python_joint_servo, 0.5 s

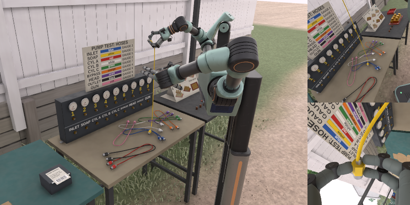R joints 47 106 135 91 -74 -83, 437 -371 634, 84 -7 -54, -30 77 -56, 13, tips 0 -17 129, 12 13 130, -12 13 130. L joints 2 137 135 36 50 133, 356 96 552, 3 -94 -34, -91 11 -40, 126, tips 0 102 126, 12 -103 129, -12 -103 129. Torso joints 829. Base. Camera 389 1317 981, 0 -91 -42, -100 -2 3
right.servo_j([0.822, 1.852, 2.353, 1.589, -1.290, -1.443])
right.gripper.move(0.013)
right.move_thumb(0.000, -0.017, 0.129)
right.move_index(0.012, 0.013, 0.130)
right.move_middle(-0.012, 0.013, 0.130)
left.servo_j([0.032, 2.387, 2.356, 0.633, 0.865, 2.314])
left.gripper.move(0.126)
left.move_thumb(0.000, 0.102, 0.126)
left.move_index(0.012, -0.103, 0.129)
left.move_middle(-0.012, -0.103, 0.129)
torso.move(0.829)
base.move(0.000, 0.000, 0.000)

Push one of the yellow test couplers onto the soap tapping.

right.servo_j([0.904, 2.034, 2.270, 1.542, -0.916, -1.128])
right.gripper.move(0.000)
right.move_thumb(0.000, -0.003, 0.121)
right.move_index(0.012, 0.001, 0.123)
right.move_middle(-0.012, 0.002, 0.125)
left.servo_j([0.031, 2.389, 2.355, 0.635, 0.866, 2.312])
left.move_thumb(0.000, 0.102, 0.125)
left.move_index(0.012, -0.103, 0.128)
left.move_middle(-0.012, -0.103, 0.128)
base.move(0.000, 0.000, 0.001)
